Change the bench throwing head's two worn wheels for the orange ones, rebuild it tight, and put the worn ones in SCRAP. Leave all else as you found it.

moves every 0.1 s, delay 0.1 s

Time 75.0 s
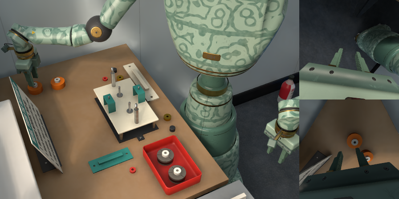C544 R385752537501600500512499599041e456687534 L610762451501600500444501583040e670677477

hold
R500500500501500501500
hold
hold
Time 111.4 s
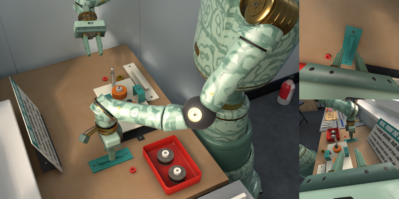C544 R454712529526550417408486463033e503671606 L469760451501600499457501590034e536688431

R506512533519495494500
R503507519511497497500
R501502507
hold
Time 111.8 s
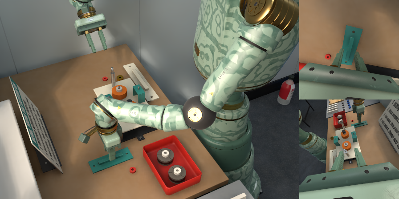C544 R456717540535565432410502455033e500664609 L469760451501600499457501590034e536688431

hold
R501500500 L500499500
R501503500
R500506500e500507500 L500499500e500506497
R500509499e500512501 Le501510495
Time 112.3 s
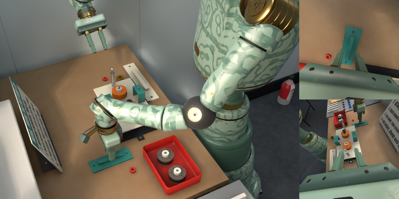C544 R456717540535565432411502455033e500665608 L469760451501600499457501590034e536688431

R501512500e500515502 Le501513494
R500513500e500515502 L500498500e500513494
R500516500e499518502 Le500516493
R500518500e499520503 Le499517492
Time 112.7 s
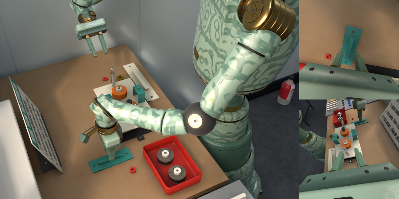C544 R456722540535565432411502455033e500670609 L469760451501600499457501590034e536693429

R501520500e499522504 Le499519492
R501520500e499522504 Le498519492
R500521501e499523503 Le497519492
R500521500e498523503 Le496518492
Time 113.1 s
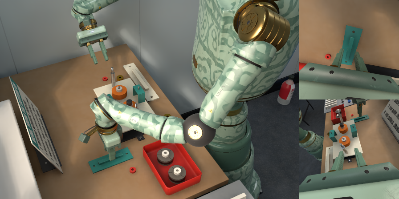C544 R456731540535565432411502455033e499679610 L469760451500600499457501590034e536700426

R501521500e498523503 Le496518492
R501520500e498522504 L501500500e496518493
R500519500e498521504 Le495517493
R500518500e498520504 Le494515493
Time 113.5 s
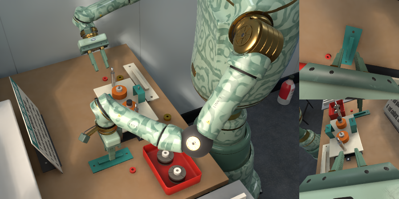C544 R456740540535565432411502455033e499689612 L469760451500600499457501590034e535708422

R500515500e498517504 Le494513493
R500513500e498514503 Le495511495
R501510500e499511502 L501501500e496508496
R501507500e499508502 Le497505497
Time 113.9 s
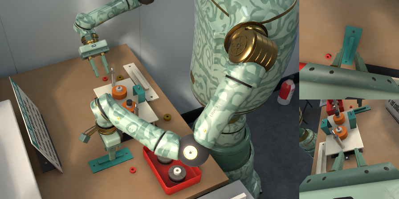C544 R456747540535565432411502455033e498696613 L469760451500600499457501590034e533714419

R501505500e499505502
R500502500e499502501
hold
hold
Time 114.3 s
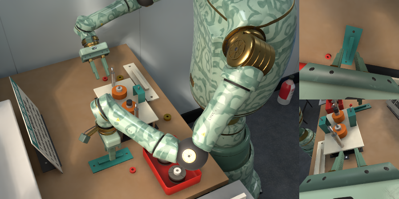C544 R456749540535565432411502455033e497699614 L469760451500600499457501590034e532716418

hold
R507508503497496498500
R512517507493492496500
R515522509490490495500
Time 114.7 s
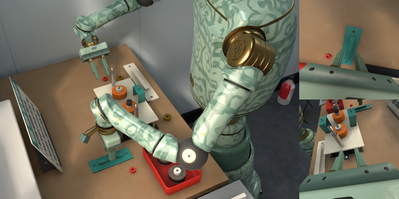C544 R457750540537563432412502453033e497699613 L469760451500600499457501590034e532716418

R515521508489489494500
R514517505489489494500
R513513500490489494500e495513467
R511508496492489494500e494511462
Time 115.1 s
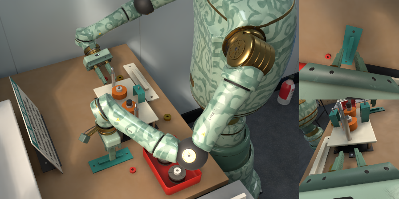C544 R462758544552549430420501440033e497705605 L469760451500600499457501590034e532716418

R510505494493490494500e491505461
R506501495e493501475
R503500498499498499500e497500490
Re499500498
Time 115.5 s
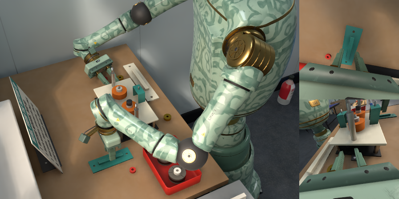C544 R466761542564537433428500431033e494708592 L469760451500600499457501590034e532716418

hold
R500500499
R504502495500500499500
R508503491499501499500e508510501
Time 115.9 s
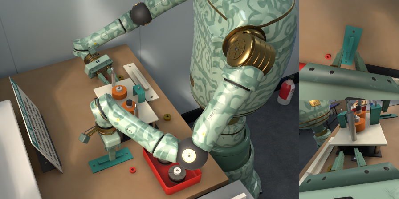C544 R466761542565537433428500430033e494707591 L469760451500600499457501590034e532715418

R511504489499501499500e512514503
R511504489e512513502
R510504489e510510501
R510504489
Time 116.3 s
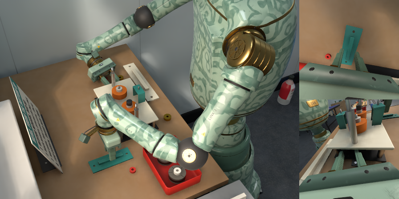C544 R470763538565536433428500431033e498712591 L469760451500600499457501590034e532716418

R508503492
R506502495
R505502495
R504502495
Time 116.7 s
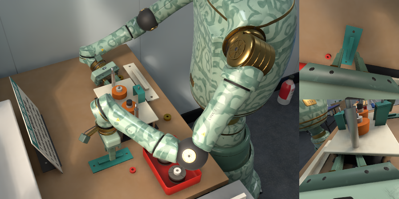C544 R473764534565536433428500431033e501715592 L469760451500600499457501590034e532716418

R503501497
hold
hold
hold
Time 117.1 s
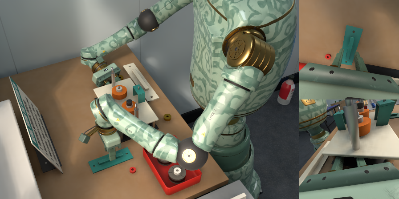C544 R475765533565536433428500431033e502715592 L469760451500600499457501590034e532716418

R500500500500500500467
hold
hold
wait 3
R497498503
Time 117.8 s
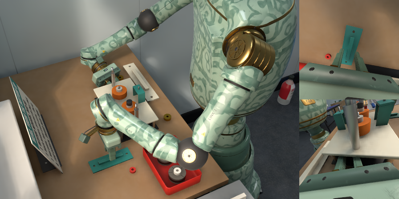C544 R474765533565536433428500431021e501715592 L469760451500600499457501590034e532716418

R494496506
R490494511
R487493514
R485492516501500501500
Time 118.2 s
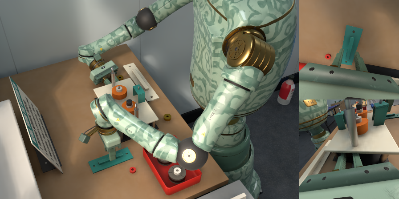C544 R471763536565536432428500431021e500714592 L469760451500600499457501590034e532716418

R484491516504501503500
R481491517510505507500
R478492517518508511500
R472494515531510513500
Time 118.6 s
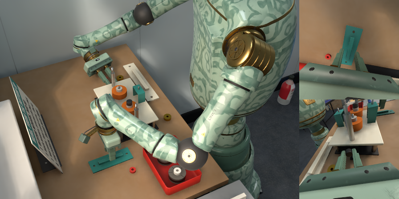C544 R463760543559547434425502434021e497710595 L469760451500600499457501590034e532716418

R467496512544511514500
R463500510551514516500
R462505511553516518500e479477484
R461510513552518521500e479483469
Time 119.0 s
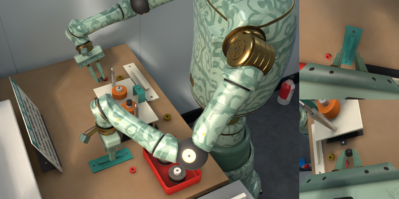C544 R449759548535589471412520457021e493701602 L469760451500600499457501590034e532716418

R462511512549518524500
R473508509535513520500
R484504505521508513500
R491504504513505508500
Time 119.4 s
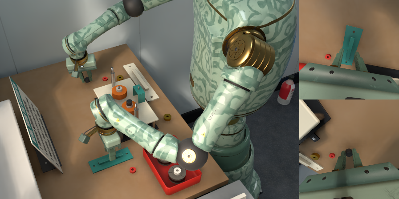C544 R436763552506597523401509487021e486696588 L469761451501600499457501590034e532716418

R491503502511504507500e507516478
R494502502508503505500e512524480
Re509517489
R501501502
